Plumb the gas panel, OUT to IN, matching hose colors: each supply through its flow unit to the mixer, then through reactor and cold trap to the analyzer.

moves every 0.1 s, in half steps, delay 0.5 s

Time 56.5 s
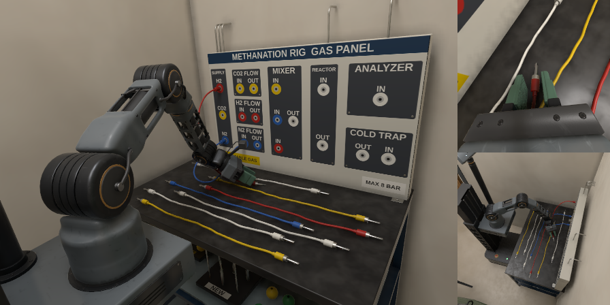C520 R510619482580560498498500400027e454521432

hold
R500500500500500500473
hold
hold
hold
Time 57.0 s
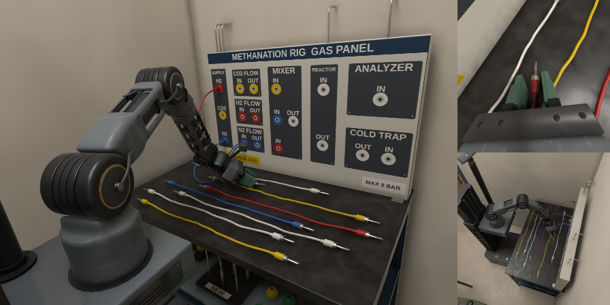C520 R510620482580560498498500400027e455523433

hold
hold
hold
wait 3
R498480499
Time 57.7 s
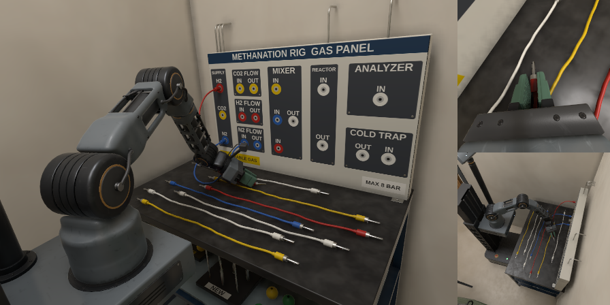C520 R510620482580560498498500400015e455523433

R498458499500496500500
R494436498498488499500
R490422496498480499500
R484408500500474497500
R482402500501470496500
R480402501501468496500
R478406504502466494500
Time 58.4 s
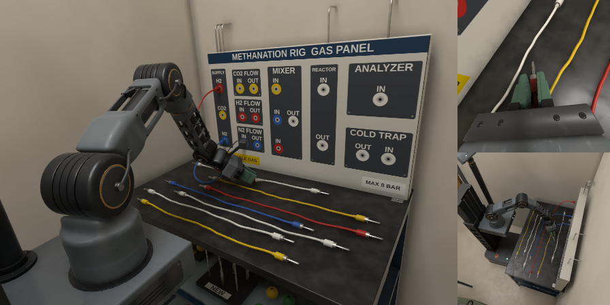C520 R510615482580560499499500400015e454520431

R476412509501466493500
R474422515499468492500
R474440530498468490500
R475460544495470488500
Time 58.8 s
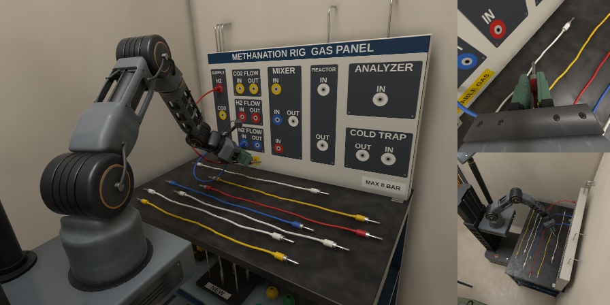C520 R507596482580558515518500402015e450503421

R475476556492470488500
R476482561494468489500
R477486562494466492500
R482492564492468493500
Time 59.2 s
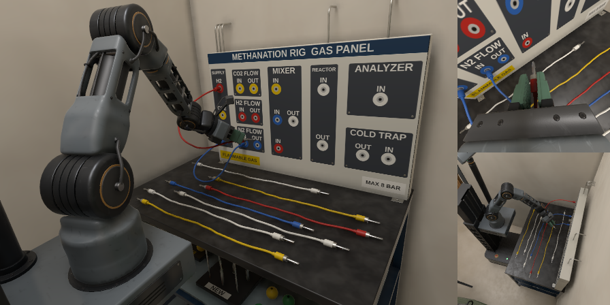C520 R501577484576554535543499410015e446490408

R490496566494472495500
R499498562495476496500
R508496549497484497500
R514498533498492499500
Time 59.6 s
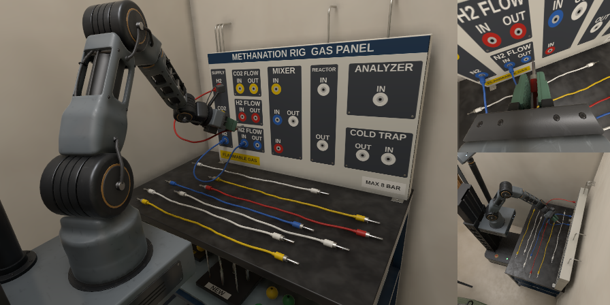C520 R495570495571550550562490422015e444490407

R510500516
R503498505
R500498500
hold
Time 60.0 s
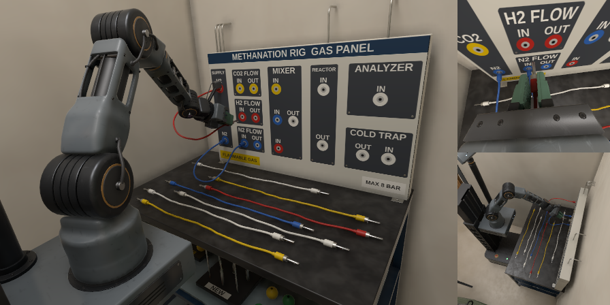C520 R493569510561550562577483438015e446494412

R502500501
R509500511
R514502520
R517502523
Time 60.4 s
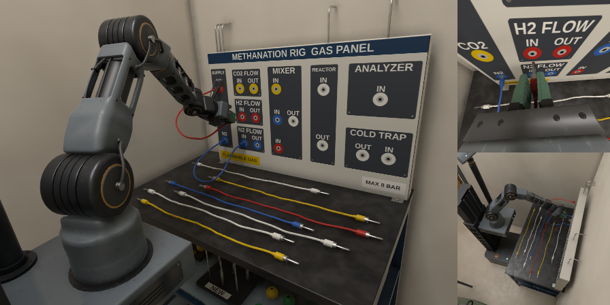C520 R495569514559550564579482441015e447496414

R517500520
R518498521
R520500526
R523498528
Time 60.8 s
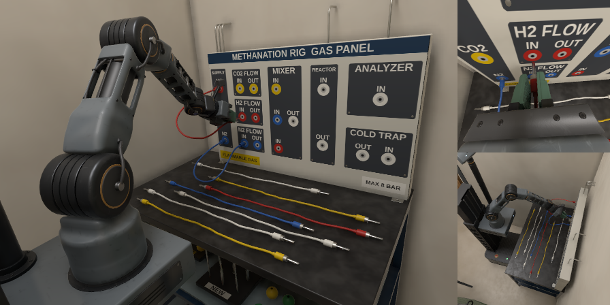C520 R496569516559550564579482441015e447497415

R523498531
R522498530504498498500
R517498526
R511498518
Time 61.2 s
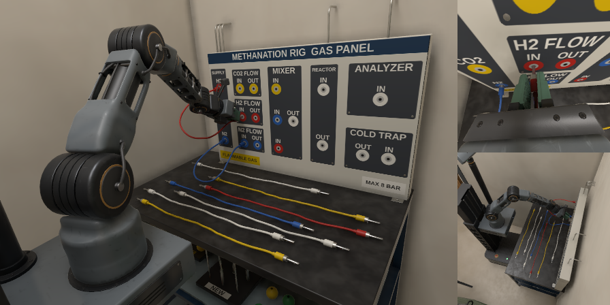C520 R500569521559550564579482441015e449500418

hold
hold
R503500508
R497500500
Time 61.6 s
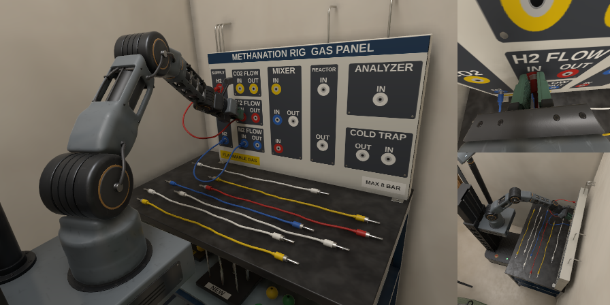C520 R503569524558551564579483441015e451504421

R497500497
hold
hold
R498500499500500500513
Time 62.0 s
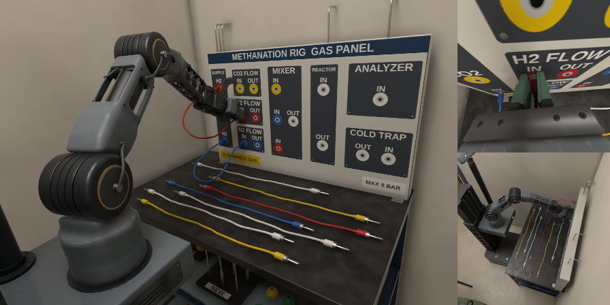C520 R503569524558551563579483441015e451504421

hold
hold
hold
R498498499
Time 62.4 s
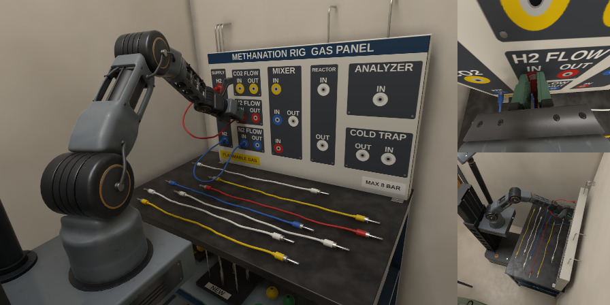C520 R503569524558549565579483441015e451503421

hold
R498498499
R489488488
R477474475497498500500
R465466458495492503500
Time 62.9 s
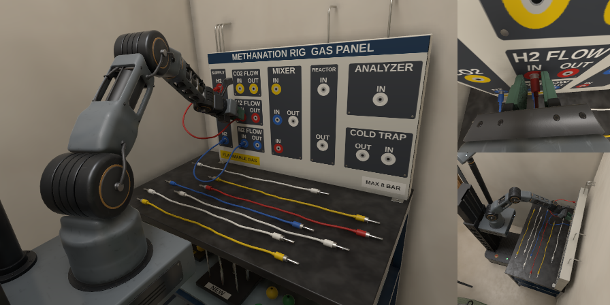C520 R502569524558549565579483442028e451503421

R458466448493484508500
R459472443492474509500
R462480440491468511500
R460492436489466512500
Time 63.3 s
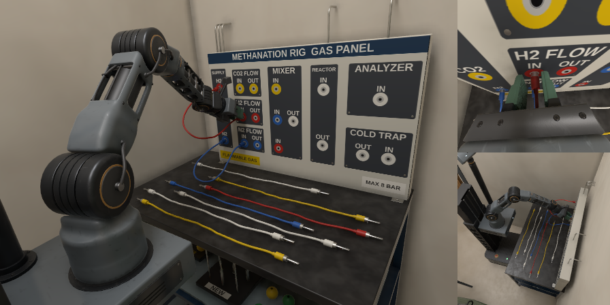C520 R501567522558550564579483442028e450502420

R459502432489466512500
R462512435494468510500
R465520440498472509500
R462530440499472507500
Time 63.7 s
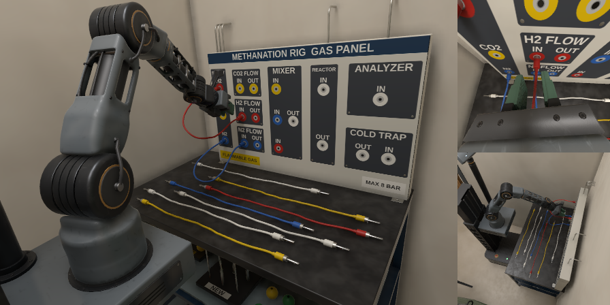C520 R492560511545556570588484455028e447491408

R456538435502468507500
R453548432503466508500
R450558438505464507500
R447568448505464507500
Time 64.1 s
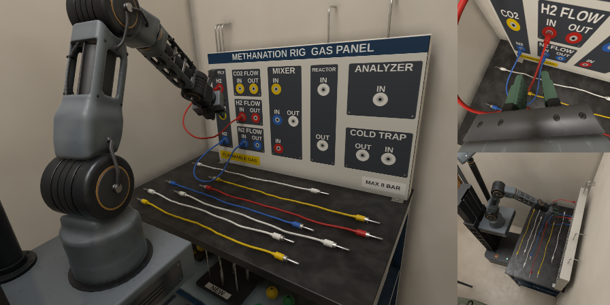C520 R483561497523563574597490479028e445483395

R444576467505464507500
R441580486505464507500
R439582503503464508500
R439582515502462507500
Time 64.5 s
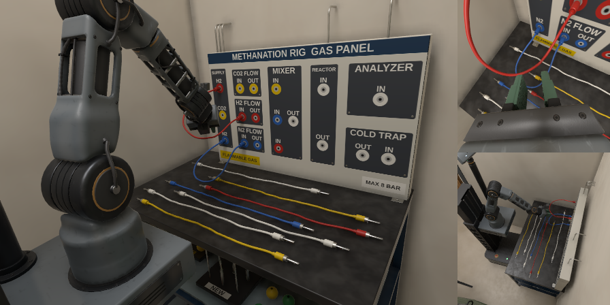C520 R473569482501562579600495502028e445480388

R438580528503462505500
R440576535505466504500
R446568538504468501500
R456556536506472500500
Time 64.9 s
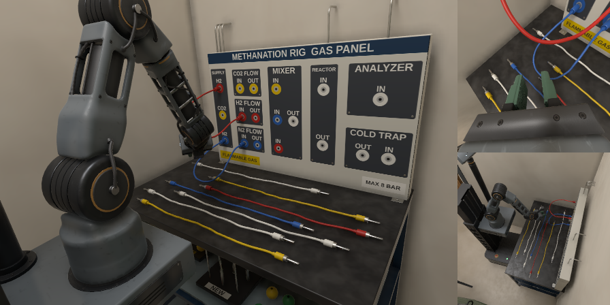C520 R460586476476558578596500529028e450484395

R468542528506480500500
R480526520503488500500
R492512509500494500500
hold
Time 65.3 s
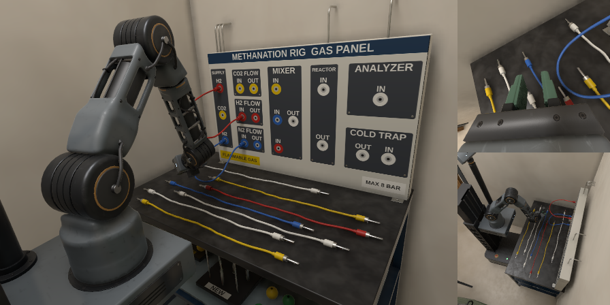C520 R447603483454555570584502554028e455497413

hold
R500498500
hold
R499500502
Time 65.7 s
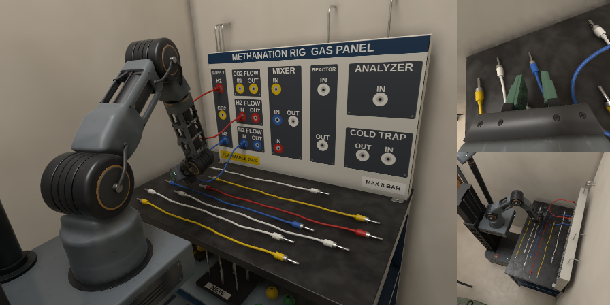C520 R440612488444553564576500565028e456507423

R484506518
R467514538
R462524541500498500500
R468530533
R482532521
R491530511
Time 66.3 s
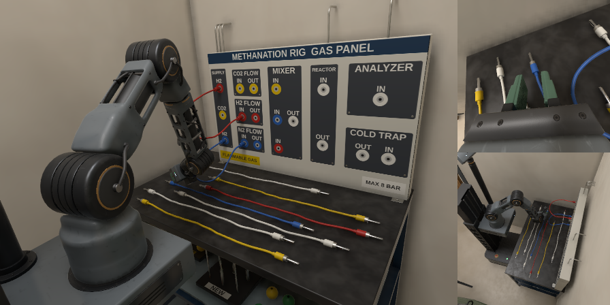C520 R440612489444553564576500566028e456508423

R496518505
hold
hold
R500502500501500498472
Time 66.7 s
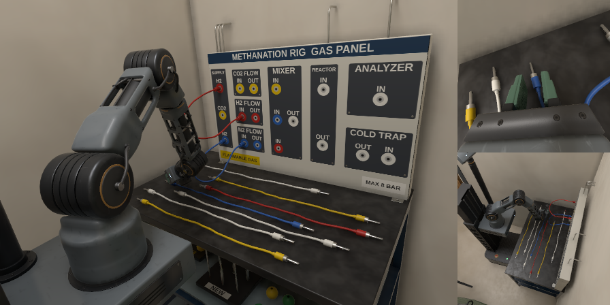C520 R433616496444553563575500566028e451514428

hold
hold
hold
hold
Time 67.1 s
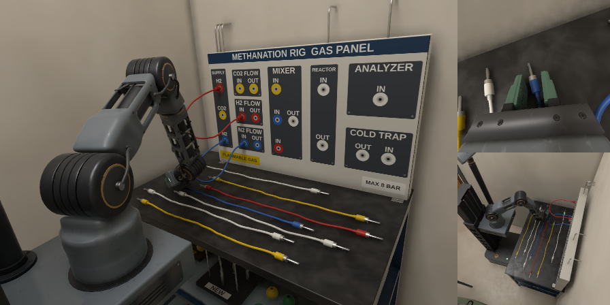C520 R432620498444553563575500566028e451517431

hold
hold
hold
R498482499499502502500
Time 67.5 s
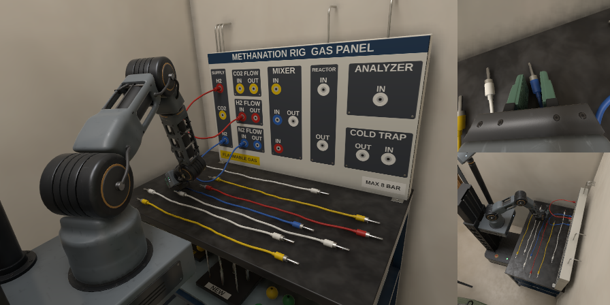C520 R431620498444553563575500566020e451517431

R494460495497506503500
R483448480496514505500
R474448466495524509500
R479454458494530510500
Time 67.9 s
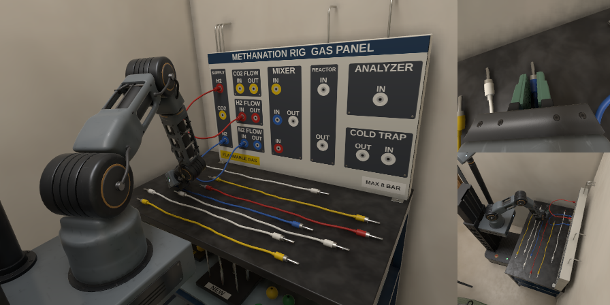C520 R432620498444553564575500566014e451517431

R495458454492534512500
R518460455494534513500
R538462459494534513500
R557464465497534513500
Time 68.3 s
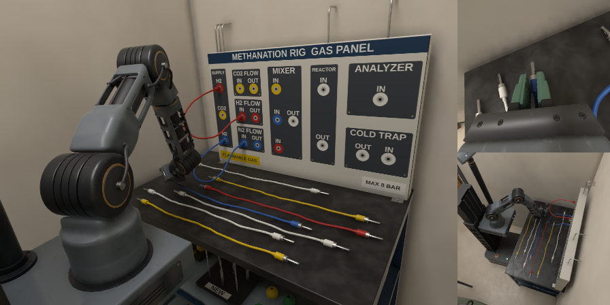C520 R429612495448553567580503560014e448510427

R570466471499536513500
R582470479499536513500
R588474484502534513500
R592482492505534512500
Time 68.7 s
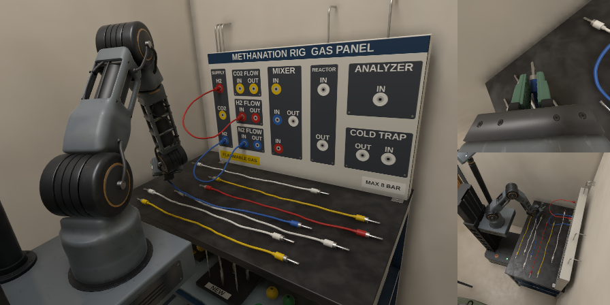C520 R430602485461552576592514537014e444498418

R596488499507534514500
R598494509507534517500
R599500517507534517500
R594504526505534515500
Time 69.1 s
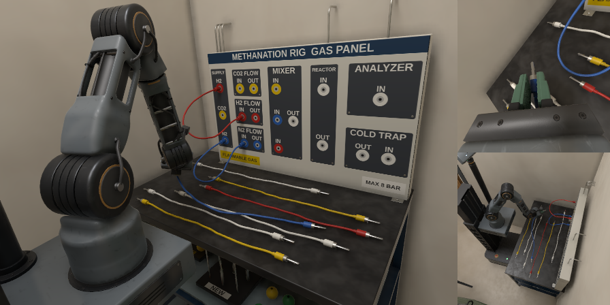C520 R446595479478550584596524511014e447491409

R589506532505532518500
R583508538504532520500
R581508541504532520500
R574508546506530521500
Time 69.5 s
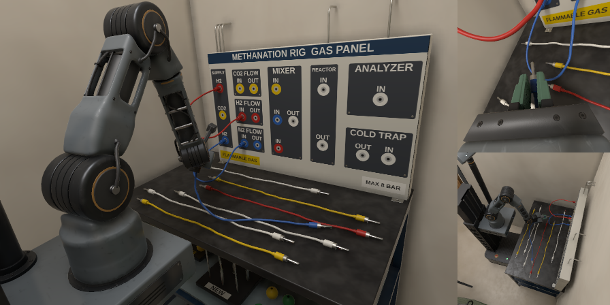C520 R468593480495544590593535488014e454492406

R573508550504528522500
R569506552504526520500
R560504550504522517500
R543502542504514511500
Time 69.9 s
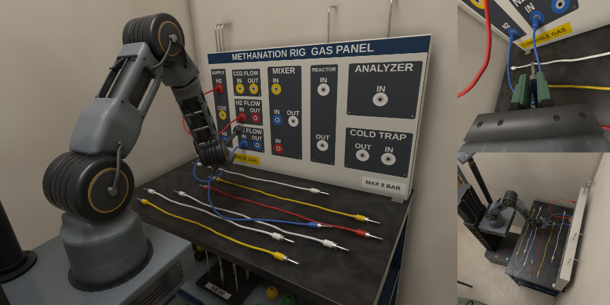C520 R487595487511541590581548468014e461497409

R528500532502506504500
R512500516
R503498505500500500500
hold
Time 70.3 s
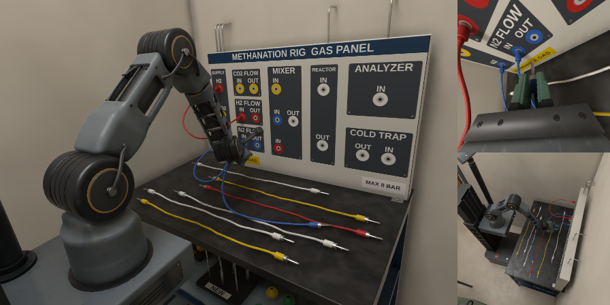C520 R503596498523541588565561454014e466504414

hold
R505502510
R513502519
R516502522
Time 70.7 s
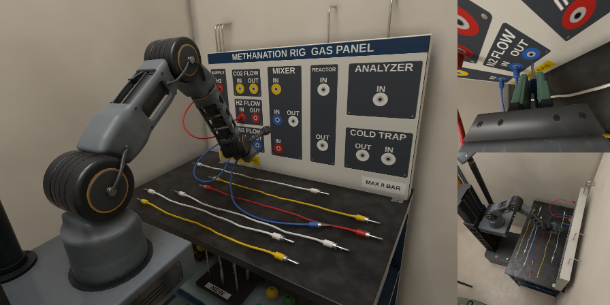C520 R509597504526541588560564452014e468508417

R516500522
R517498523
R520498526
R523498528
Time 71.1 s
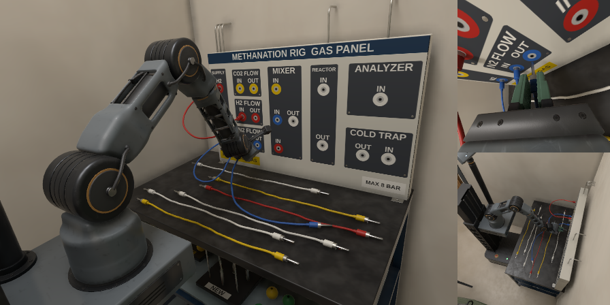C520 R510597505526541588560564452014e468509417

R525498530
R522498527
R517498523503502500500
R512498516
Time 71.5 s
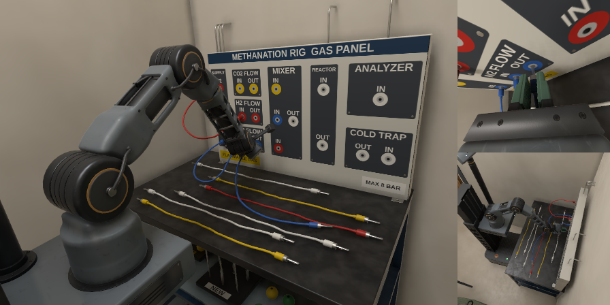C520 R513597510526541587560564452014e469512419

hold
hold
R505498507
R498498499
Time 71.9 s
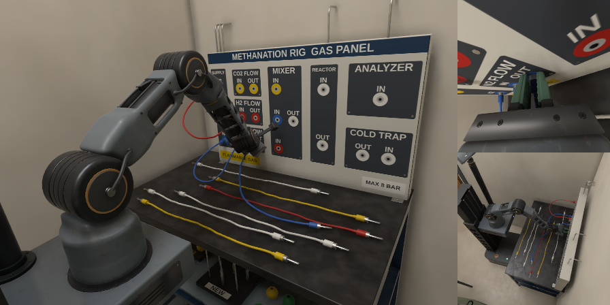C520 R516597514525542587560564452014e471515420

R497498497
hold
hold
R500498497500500500510
R500498497500500500508
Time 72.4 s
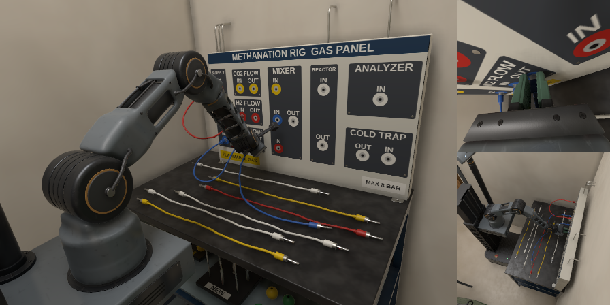C520 R516597514525542587560564452014e471515420

hold
hold
hold
hold
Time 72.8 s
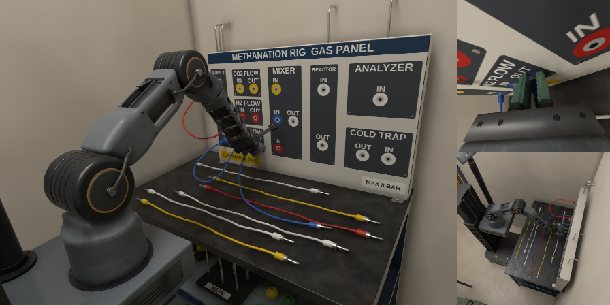C520 R516597513526541587560564452014e471515420

R498496490
R494486473
R498474453496504502500
R507464440488510505500
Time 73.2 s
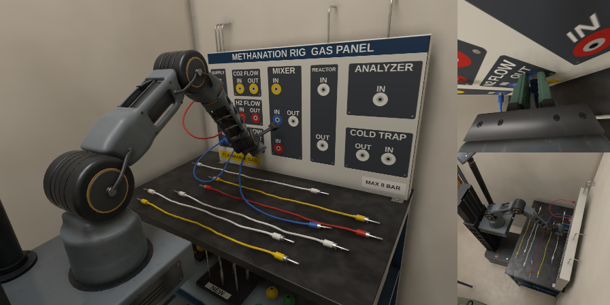C520 R516597513526541587560564452021e471515420

R515462434481516507500
R521464436475520507500
R524468442474522509500
R522472447472522510500
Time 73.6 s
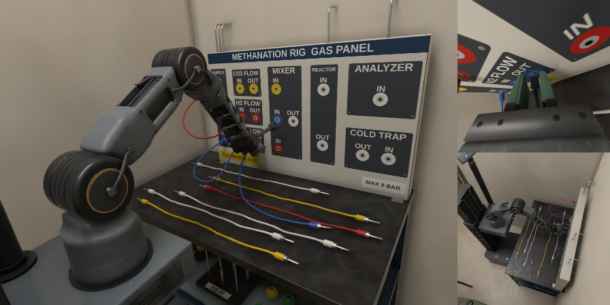C520 R515595510526541587560564452022e470512419

R521476452472524508500
R518482455473526506500
R514490459475526502500
R516496461476528497500
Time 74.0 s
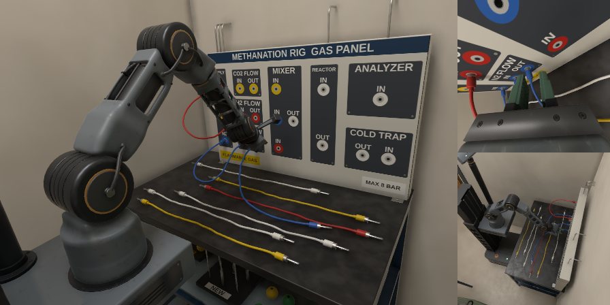C520 R518587497533553578551559438022e467500410

R514502459480532493500
R508510457482532490500
R503516454484532488500
R500518452484532488500
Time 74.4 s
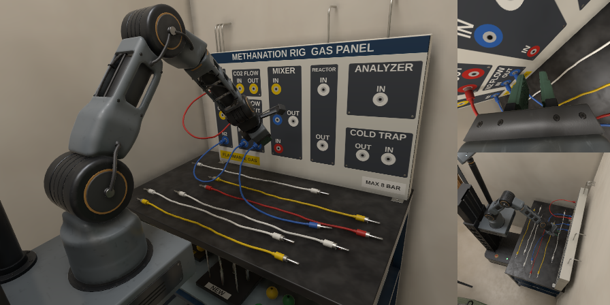C520 R523582486542569559535547419022e463493403

R496522446484530488500
R495526439485530490500
R493530435485532490500
R491534431484532488500
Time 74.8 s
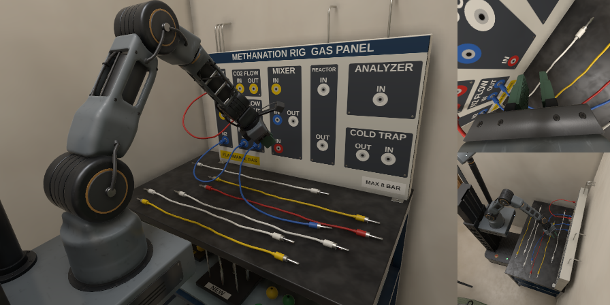C520 R525582476555575536517532407022e460492403

R492538427484532488500
R492540424484530488500
R492542421484530488500
R490544417484532488500
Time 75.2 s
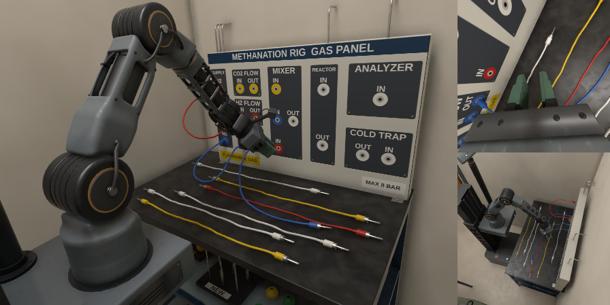C520 R525587464568572513497520402022e458493405

R490542420485530490500
R492540427485526490500
R492534440488522489500
R494526455491516492500
